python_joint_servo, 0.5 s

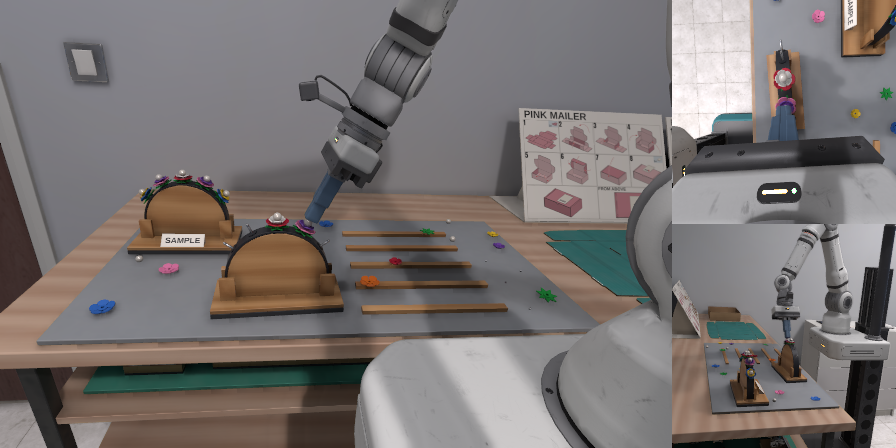R joints -23 17 133 53 32 -117, 395 246 160, -3 45 -89, 100 6 0, 0. Torso joints 538. Base. Camera -102 277 367, 91 -12 -41, -10 -99 5
arm.servo_j([-0.402, 0.294, 2.321, 0.933, 0.561, -2.038])
arm.gripper.move(0.000)
torso.move(0.538)
base.move(0.000, 0.000, 0.000)

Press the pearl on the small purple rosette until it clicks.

arm.servo_j([-0.426, 0.340, 2.315, 0.990, 0.530, -2.081])
